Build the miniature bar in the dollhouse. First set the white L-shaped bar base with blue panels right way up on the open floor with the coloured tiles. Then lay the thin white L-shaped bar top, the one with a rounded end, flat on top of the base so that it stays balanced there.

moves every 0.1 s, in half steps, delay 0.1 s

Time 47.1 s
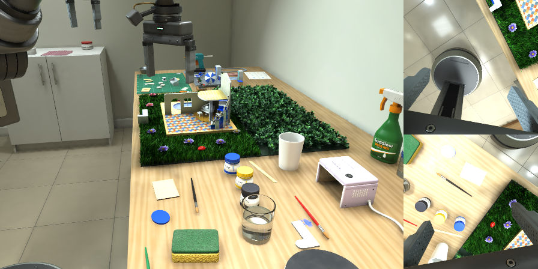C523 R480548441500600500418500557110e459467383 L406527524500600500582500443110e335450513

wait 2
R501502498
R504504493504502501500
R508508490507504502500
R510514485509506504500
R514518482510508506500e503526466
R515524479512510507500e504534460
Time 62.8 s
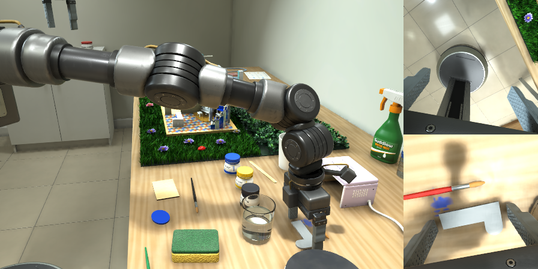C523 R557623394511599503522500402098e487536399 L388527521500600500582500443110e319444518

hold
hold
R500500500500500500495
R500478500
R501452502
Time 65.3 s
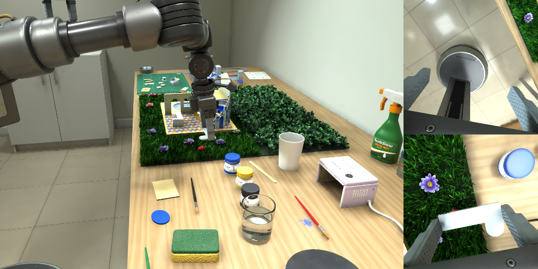C523 R502601486510599502519500402084e487513425 L388527521500600500582500443110e319444517

R438500610
R438500608
R438500608e460492606
R438498608502502499500e450482606
R439498605
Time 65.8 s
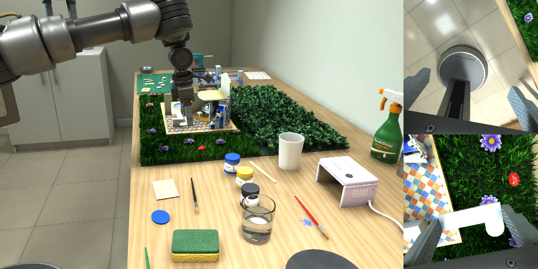C523 R486602513510599501519499402084e480512453 L388527521500600500582500443110e319444517

R443498598
R455500574
R472500549
R488500524
hold
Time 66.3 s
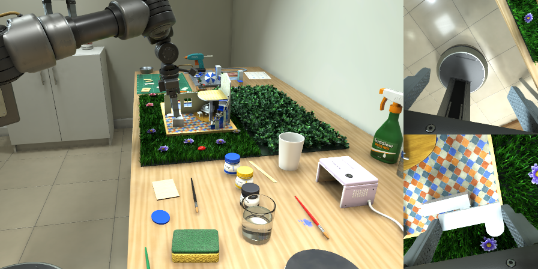C523 R474601533510599502518500402084e468512473 L388527521500600500582500443110e319444517

hold
hold
hold
R504504522
R509512543500498500500
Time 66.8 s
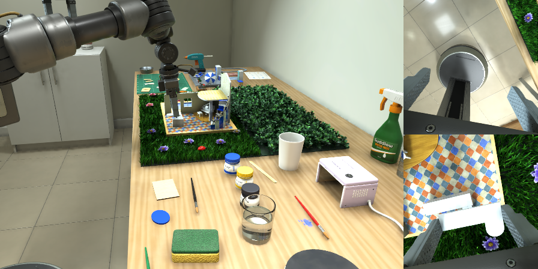C523 R475601533510599502518500402084e467512474 L388527521500600500582500443110e319444517

R510524547
R508532537499498498500
R505530519
R504522507502498499515
R502510499
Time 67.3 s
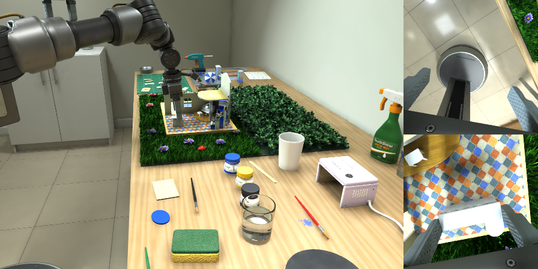C523 R477608542511599501519499402084e459518484 L388527521500600500582500443110e319444517

R499504498500500500500
hold
hold
hold
R500500500
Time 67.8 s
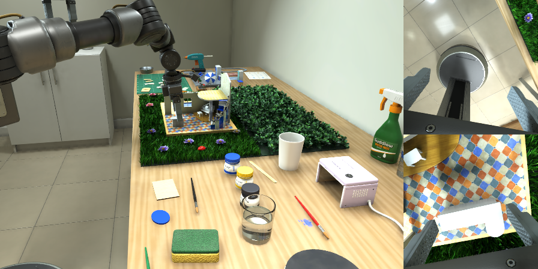C523 R477609542510599502520500402099e460519484 L388527521500600500582500443110e319444518

hold
R498494501
R500476500
R499454498
R497432488
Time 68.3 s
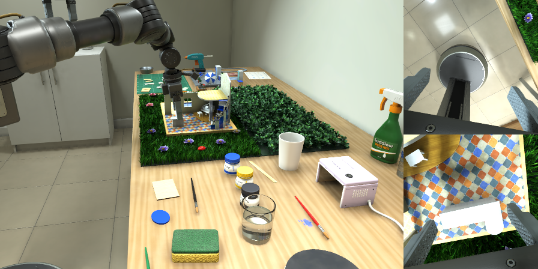C523 R477606542511599502520500402099e460518484 L388527521500600500582500443110e319444517

R494418477
R490414455e524426450
R487418437e528418435
R485426429e529426428
R486434433e520436435
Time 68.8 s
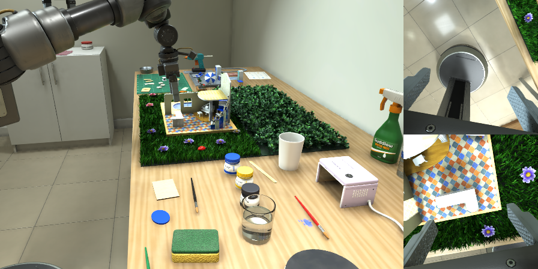C523 R474585532511599502520500402099e465502473 L388527521500600500582500443110e319444518

R489452451e508448452
R493468467e504464468
R495484483e502484485
R498496494e500494494
hold
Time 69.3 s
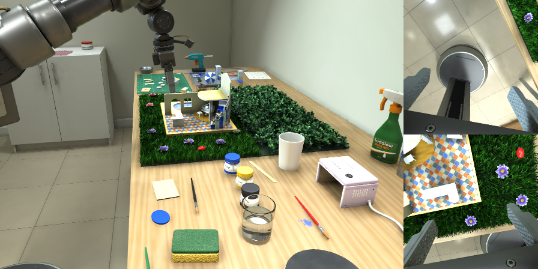C523 R472576522511599502520500402099e468491462 L388527521500600500582500443110e319444518

hold
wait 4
R498500501
hold
hold
R500500500
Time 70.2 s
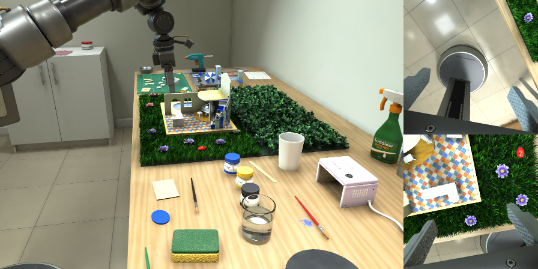C523 R472576523510599502520500402099e467491462 L388527521500600500582500443110e319444517

hold
hold
hold
hold
hold
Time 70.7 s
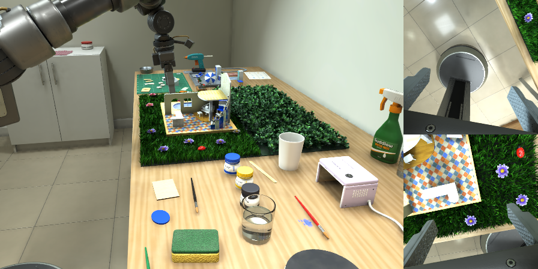C523 R472576523510599502520500402099e467491462 L388527521500600500582500443110e319444517

hold
hold
hold
hold
hold
